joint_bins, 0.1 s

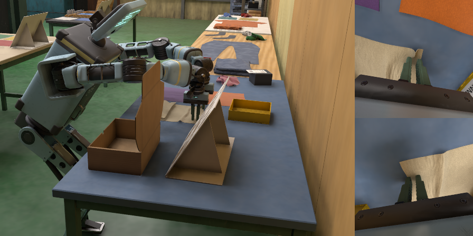R joints 136 14 -110 63 108 -81 -44, 642 -115 14, 1 -1 -100, -100 2 -1, 11. L joints 135 4 -112 51 113 -81 -49, 652 58 14, 0 -1 -100, 100 -3 0, 11. Torso joints 306. Base. Camera 819 -1906 662, -14 93 -34, 99 16 3

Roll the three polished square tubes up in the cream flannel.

128 128 128 129 128 128 129 18 129 129 128 131 127 129 130 22 128 128 128 128
